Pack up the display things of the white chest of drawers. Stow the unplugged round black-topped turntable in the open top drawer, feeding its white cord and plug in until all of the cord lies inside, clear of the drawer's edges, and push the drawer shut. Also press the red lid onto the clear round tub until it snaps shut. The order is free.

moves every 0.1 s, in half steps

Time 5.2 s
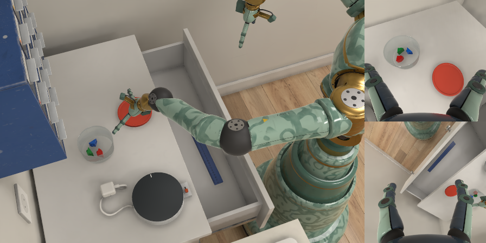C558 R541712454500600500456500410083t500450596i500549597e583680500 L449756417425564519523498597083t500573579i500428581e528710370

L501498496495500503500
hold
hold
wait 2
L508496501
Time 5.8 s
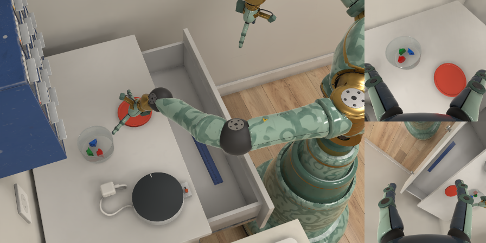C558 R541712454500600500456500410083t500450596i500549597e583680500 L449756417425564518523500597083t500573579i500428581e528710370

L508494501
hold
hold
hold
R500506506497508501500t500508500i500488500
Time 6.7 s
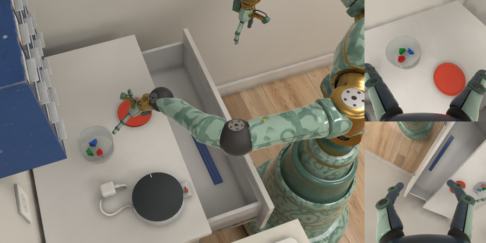C558 R539716457499600496444496417064t500462597i500537597e585683503 L450756417425564518523500597083t500573579i500428581e528710370

R484530530491534503500t500498500i500497500
R484530530491534503500t500499499
R484530528491534503500t500500499i500499499
R486530529489534503500t500516499i500476495e511516516
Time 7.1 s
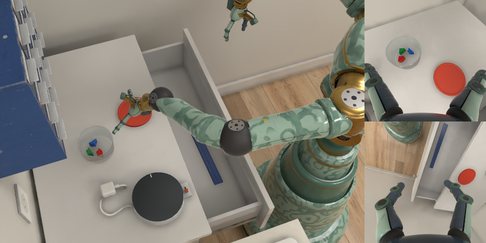C558 R534724464495599489423489437057t500464597i500532597e587688507 L449756417425564518523500597083t500573579i500428581e528710370

R485528531489532501500t500501500i500502499
R484528530489532501500
R484530528489534501500
R484530528489534501500i500507500
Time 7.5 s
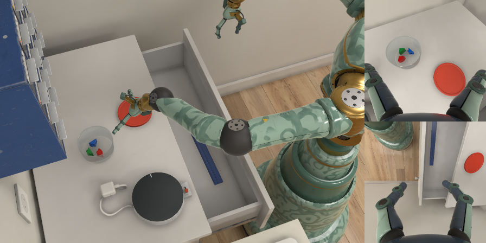C558 R531730470491598484411485456052t500467597i500530597e589692510 L450756417425564518523500597083t500573579i500428581e528710370

R484530530487532500500
R484530530488532498500
R484530528488532498500
R484530528488532498500
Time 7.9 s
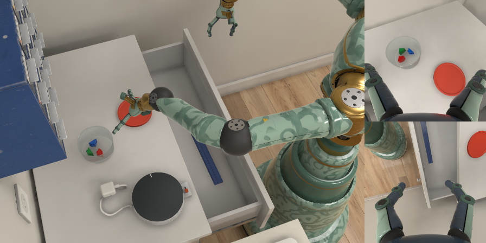C558 R526738477487596477403483484058t500465597i500534597e590697512 L450756417425564518523500597083t500573579i500428581e528710370

R484528528486532497500
R486528529486532497500
R486530529487532496500
R484530528487532496500
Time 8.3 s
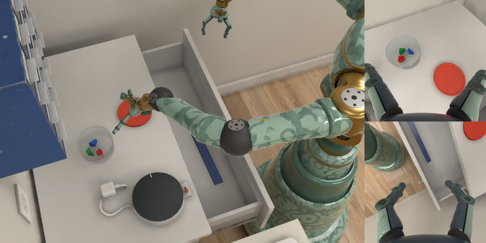C558 R522744483483594471402486510058t500465597i500534597e590702513 L450756417425564518523500597083t500573579i500428581e528710370

R484530528485530495500
R484530528485530495500
R484530528485532495500
R484528528485532493500e487516489
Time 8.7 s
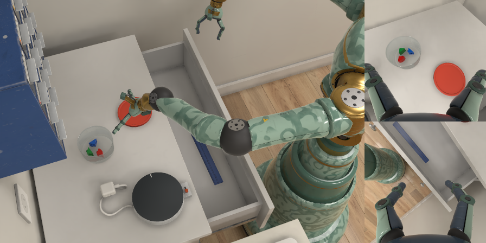C558 R518751489480591464406492534058t500465597i500534597e590708513 L450756417425564518523500597083t500573579i500428581e528710370

R485528527487530494500
R489522522489524496500
R492516516492516497500
R499508510496508499500
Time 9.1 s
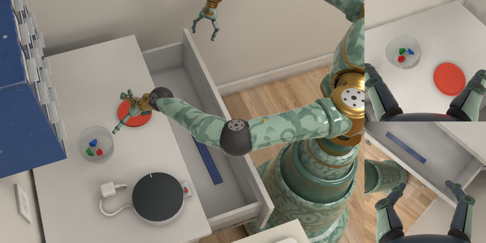C558 R514756494476589461414499551058t500465597i500534597e588710511 L450756417425564518523500597083t500573579i500428581e528710370

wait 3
R503498499
hold
hold
R503496499
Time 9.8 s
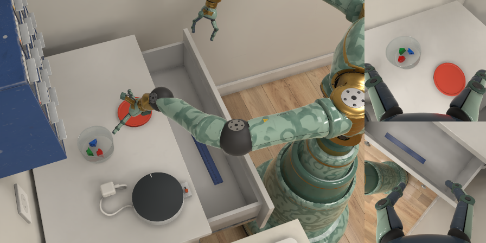C558 R514757495476589460414500551058t500465597i500534597e588711511 L450756417425564518523500597083t500573579i500428581e528710370

Re496506499 L504496499e499510504
Re497510501 Le497514501
Re497512501 Le497514501
R504496499e497512501 L504494501e497512501
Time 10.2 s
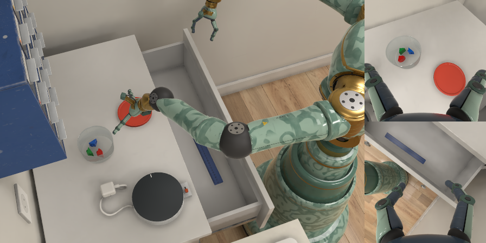C558 R514757494476589460414500551058t500465597i500534597e588712512 L450756417425564518523500597083t500573579i500428581e528712369

Re497514503 Le496514501
Re497518503 Le496518499
R502496501500502500500e497520503 Le496520499
Re495518503 Le496522499
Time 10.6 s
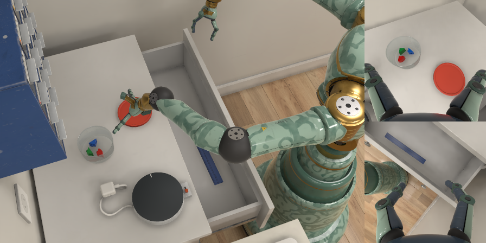C558 R514756495476589461414500552058t500465597i500534597e588715513 L450756417425564518523499597083t500573579i500428581e528715367

Re495520503 Le496524499
Re495522503 Le496524499
Re495524503 Le496524501
Re495524503 Le496524501
